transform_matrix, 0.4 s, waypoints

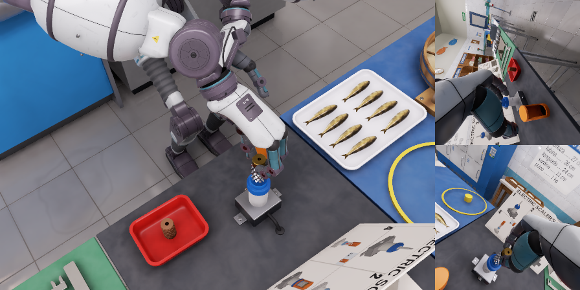R 735 -256 195, 3 -1 -100, 99 16 3, 16, tips 23 38 154, 30 76 154, 6 72 153. L 586 -167 160, 70 9 -71, -13 99 0, 74, tips 21 -10 153, 30 -105 154, 5 -105 154. Camera 1086 -565 890, -50 31 -81, 60 80 -6
right matrix: -0.164 0.986 0.029 0.735 0.986 0.164 -0.010 -0.256 -0.015 0.027 -1.000 0.195; gripper: 0.016; thumb: 0.023 0.038 0.154; index: 0.030 0.076 0.154; middle: 0.006 0.072 0.153
left matrix: -0.705 -0.129 0.697 0.586 -0.095 0.992 0.088 -0.167 -0.703 -0.004 -0.711 0.160; gripper: 0.074; thumb: 0.021 -0.010 0.153; index: 0.030 -0.105 0.154; middle: 0.005 -0.105 0.154

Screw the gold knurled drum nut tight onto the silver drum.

right matrix: -0.164 0.984 0.075 0.734 0.986 0.166 -0.032 -0.257 -0.044 0.068 -0.997 0.193; gripper: 0.002; thumb: 0.024 0.055 0.149; index: 0.029 0.067 0.151; middle: 0.007 0.070 0.152
left matrix: -0.705 -0.128 0.697 0.586 -0.095 0.992 0.086 -0.167 -0.702 -0.006 -0.712 0.160; gripper: 0.075; thumb: 0.021 -0.011 0.153
